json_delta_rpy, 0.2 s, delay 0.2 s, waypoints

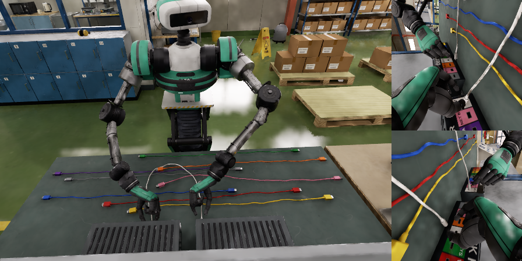R 615 -152 43, 70 4 -71, -5 100 1, 15, tips 15 25 124, 15 68 126, 6 44 74, -10 40 65, -21 39 59. L 603 44 64, 71 0 -70, 1 100 1, 11, tips 16 -28 124, 15 -65 125, 7 -43 74, -10 -40 66, -21 -39 60. Base. Camera 1079 38 795, -81 0 -59, 2 100 -3

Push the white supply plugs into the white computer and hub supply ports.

{"right": {"position": {"x": -8.4, "y": 1.9, "z": 2.7}, "rotation": {"roll": 0.4, "pitch": -0.3, "yaw": 5.0}, "grip": 0.17, "thumb": {"thumb_x": 0.1, "thumb_y": -1.0, "thumb_z": 0.0}, "index": {"index_x": -0.2, "index_y": 0.9, "index_z": 0.0}, "middle": {"middle_x": -0.1, "middle_y": -0.3, "middle_z": -0.5}, "ring": {"ring_x": 0.0, "ring_y": 0.0, "ring_z": 0.2}, "little": {"little_x": 0.6, "little_y": -0.2, "little_z": 0.1}}, "left": {"position": {"x": -0.1, "y": -0.1, "z": 0.0}, "thumb": {"thumb_x": -0.1, "thumb_y": -0.1, "thumb_z": 0.0}, "index": {"index_x": -0.3, "index_y": 0.4, "index_z": -0.1}, "middle": {"middle_x": -0.1, "middle_y": -0.1, "middle_z": 0.2}, "ring": {"ring_x": -0.1, "ring_y": 0.0, "ring_z": 0.0}, "little": {"little_x": 0.2, "little_y": 0.1, "little_z": 0.1}}, "base": {"forward": 0.1, "left": 0.0, "turn_left": 0.0}}
